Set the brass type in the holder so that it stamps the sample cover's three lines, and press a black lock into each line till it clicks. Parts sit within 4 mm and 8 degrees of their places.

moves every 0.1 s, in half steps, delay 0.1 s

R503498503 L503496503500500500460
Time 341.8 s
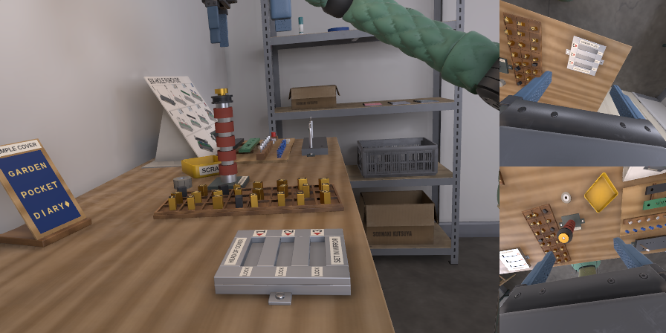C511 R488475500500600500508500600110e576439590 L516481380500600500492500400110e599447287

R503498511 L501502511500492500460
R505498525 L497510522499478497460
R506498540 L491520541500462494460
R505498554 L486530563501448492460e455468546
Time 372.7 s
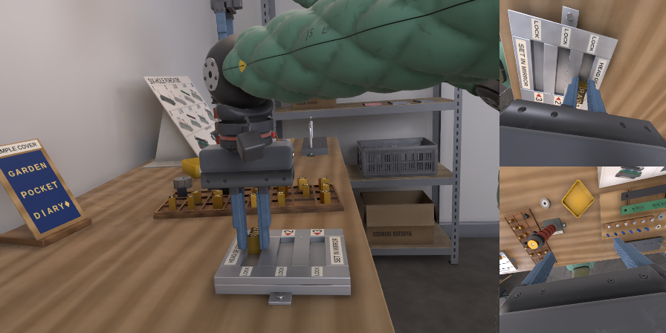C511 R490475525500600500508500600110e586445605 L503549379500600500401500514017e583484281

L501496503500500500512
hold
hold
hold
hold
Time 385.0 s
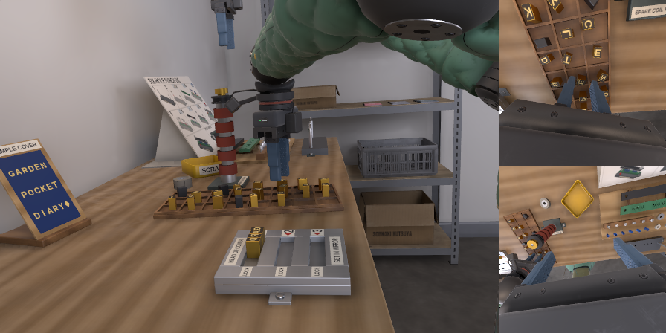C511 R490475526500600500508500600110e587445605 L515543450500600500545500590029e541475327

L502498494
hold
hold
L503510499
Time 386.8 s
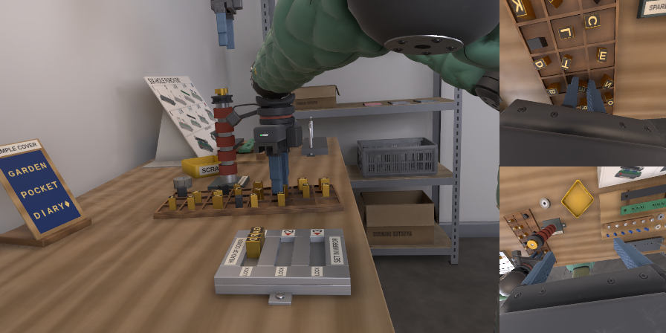C511 R490475526500600500508500600110e586445605 L515550449500600500544500590017e541478326

L501464496
L500442487
L499432472500498500500e518478483
L493438443500486500500e532482460
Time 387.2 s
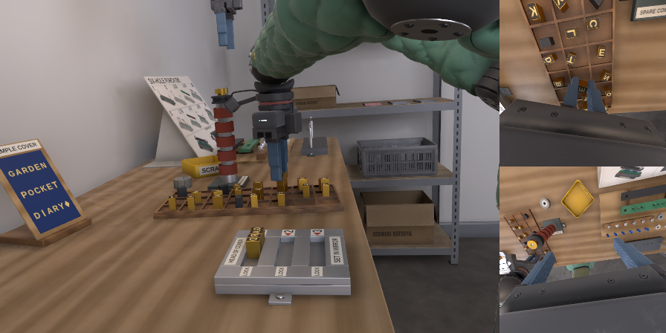C511 R490475526500600500508500600110e586445605 L515541447500600500544500590017e542476325

L488452416500470500500e543496438
L484470394500450500500e554504425
L484486389500436500500e558508424
L483494385500424500500e560516427
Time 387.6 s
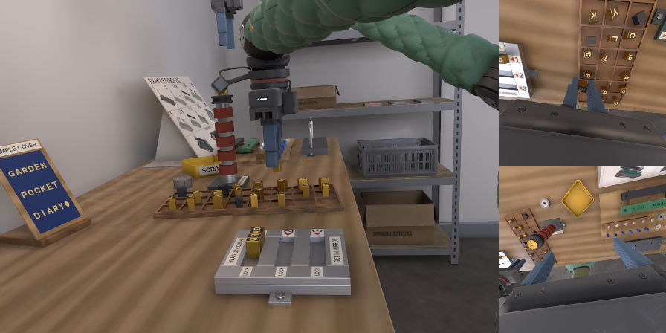C511 R490475526500600500508500600110e586445605 L512533429500600500518500598017e552472312

L483496385500416500500e560516431
L484498388498416499500e558516437
L482498387498414499500e559518441
L482498387500412500500e560520446
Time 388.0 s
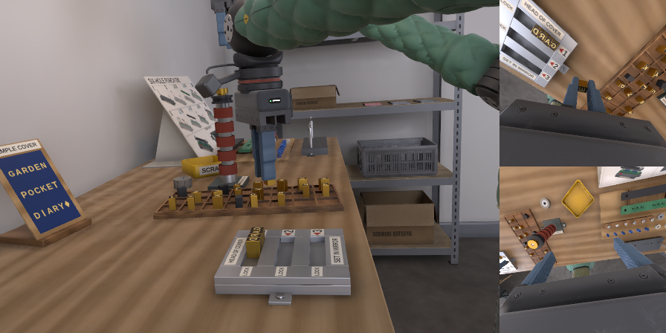C511 R490475525500600500508500600110e586445605 L508533405500600500459500591017e567475296

L482498387500412500500e559520450
L484504394498414499500e550522457
L486512401497416501500e543524466
L489530425497432501500e532524473
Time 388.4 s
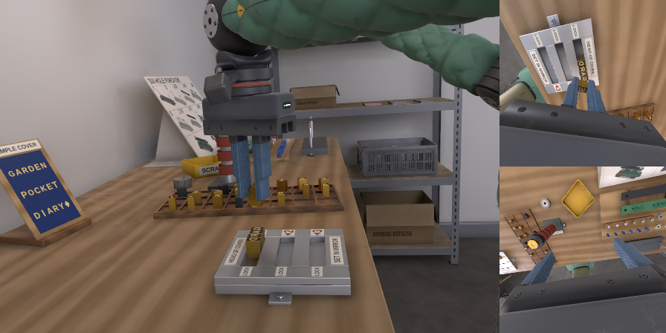C511 R490475525500600500508500600110e586445605 L504534381500600500412500547017e581479283

L492540447500448500500e515524486
L497538478500468500500e499516497
L501530498500484500500
L503518505
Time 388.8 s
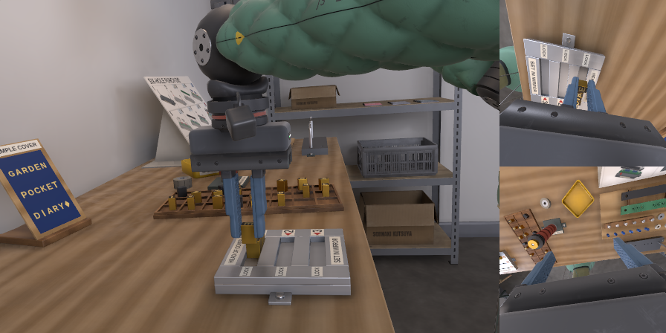C511 R490475525500600500508500600110e586445605 L502543371500600500401500515017e587484278

L503508505499498502500
hold
hold
hold
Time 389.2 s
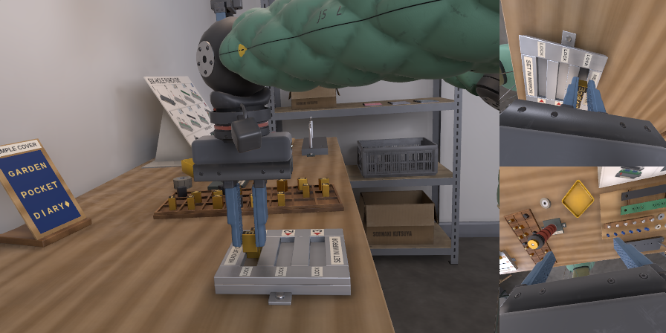C511 R490475525500600500508500600110e586445605 L502545372499600500401499514017e587485278

hold
hold
L503496503
L503496505
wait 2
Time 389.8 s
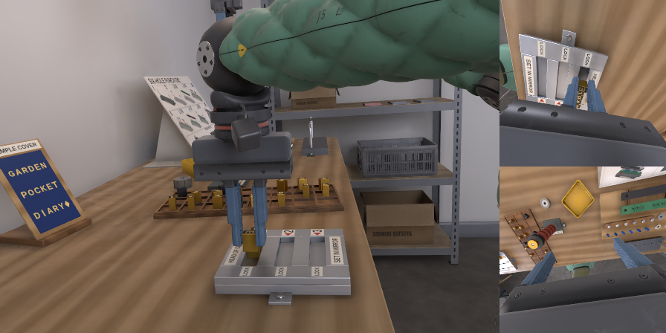C511 R490475525500600500508500600110e586445605 L502545372499600500401499514017e587485278

hold
L503498503
L503502505
L503504505
L503506503
L503508503
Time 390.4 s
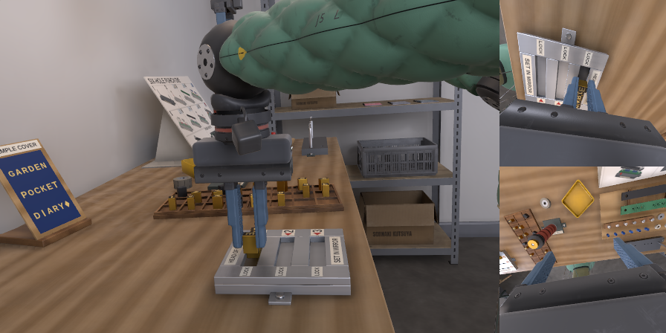C511 R490475525500600500508500600110e586445605 L502546373500600500401500514017e586485279

L503508503
L503506505
L503504505
hold
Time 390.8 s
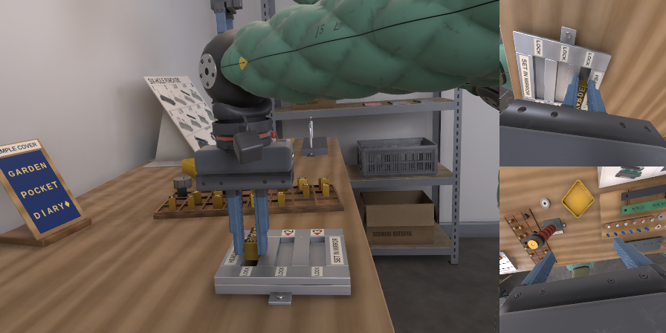C511 R490475525500600500508500600110e586445605 L502548373500600500401500514017e586486279

hold
L502496501500500500512
hold
hold
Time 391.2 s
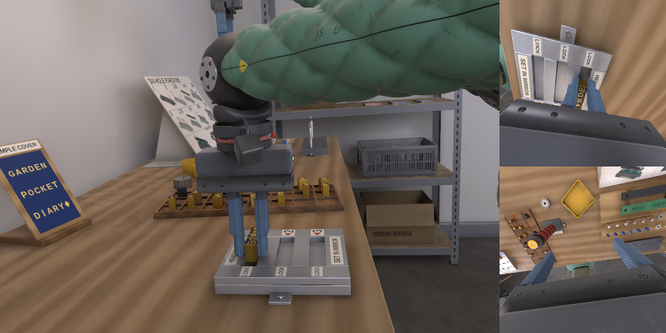C511 R490475525500600500508500600110e586445605 L502549373500600500401500514017e586486279

hold
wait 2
L501482503
L503464505500502500500
L505448523500506500500e479476518
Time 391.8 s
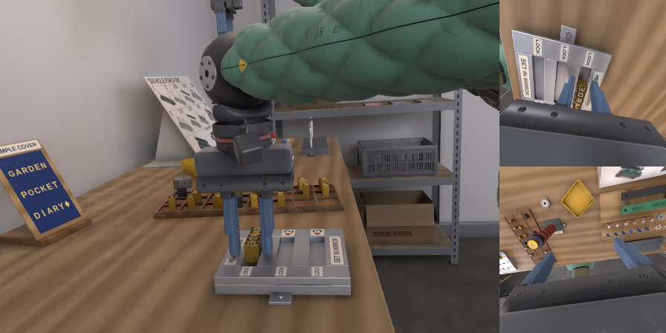C511 R490475525500600500508500600110e586445605 L502548373500600500401500514029e586486279

L509442543498512499500e468468527
L514454574498514499500e452466539
L516470598500514500500e437468551
L518484611500516500500e428472559
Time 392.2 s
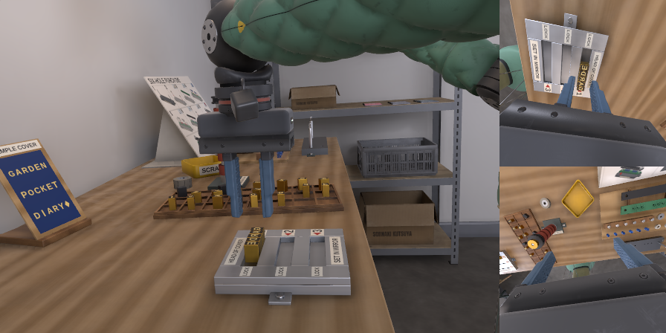C511 R490475525500600500508500600110e586445605 L504537385500600499402500522029e578478286

L521492616500516500500e424474566
L520496614500514500500e424476570
L521496616500516500500e424476576
L520498618502516501500e425480583
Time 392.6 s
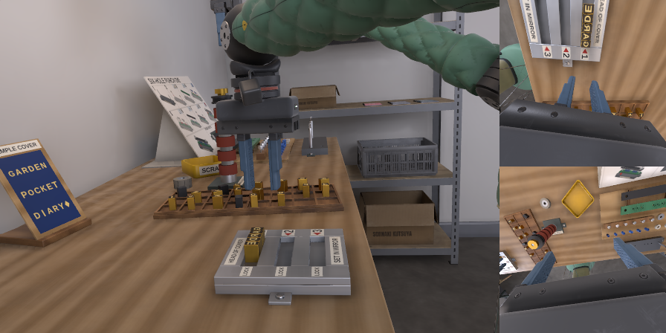C511 R490475525500600500508500600110e586445605 L507536406500600499405500532029e568473295

L520498618502516501500e428480586
L520498618501516498500e428480592
L520498614501514498500e432486593
L520500612502514501500e435490595
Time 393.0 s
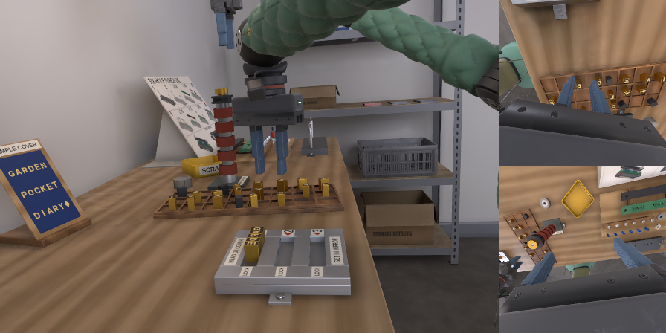C511 R490475526500600500508500600110e586445605 L511536431500600499410500543029e554468313

L518502605502516501500e441498590
L517510590502516501500e450504581
L515520570500514500500e459510569
L508524539500512500500
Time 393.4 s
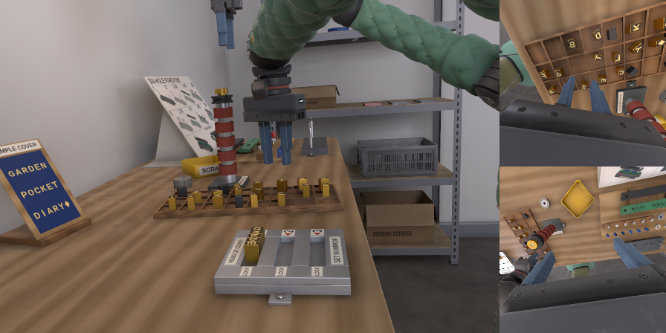C511 R490475526500600500508500600110e586445605 L515538455500600499416500554029e541465335

L504526514502510501500
L502518501
L501508496
hold
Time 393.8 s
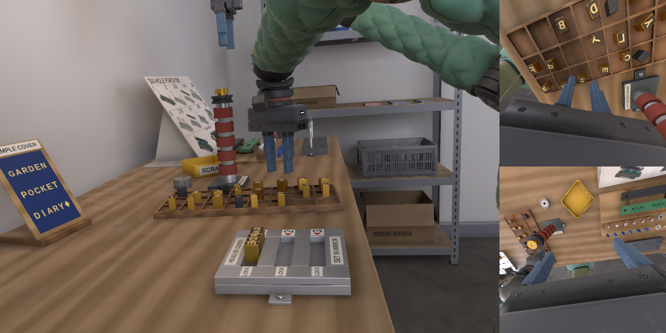C511 R490475526500600500508500600110e586445604 L516543459500600500419500558029e539467336

hold
hold
hold
hold
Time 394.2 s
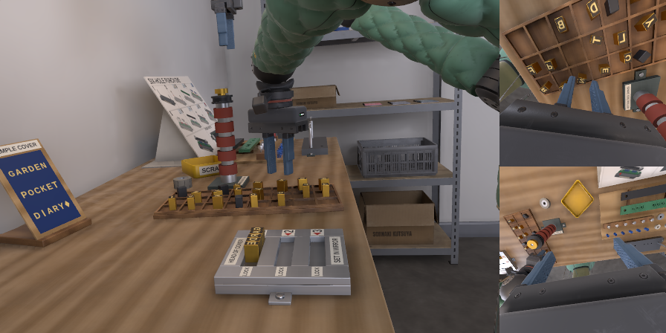C511 R490475526500600500508500600110e587445605 L516543459500600500419500558029e539468336

hold
L503498497
L502498494
L502498494
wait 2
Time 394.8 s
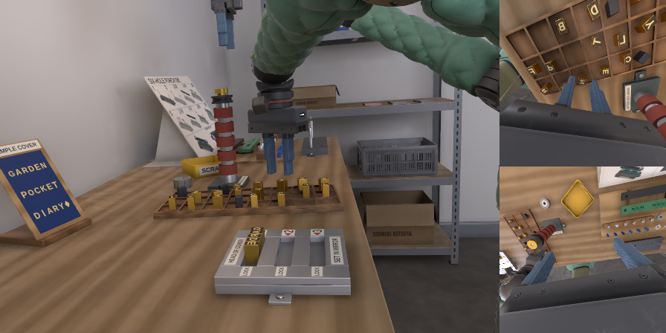C511 R490475526500600500508500600110e587445605 L516543458500600500419500558029e539468336

L503500499
L501510498
L501520498500502500500
L501524498
L503522499
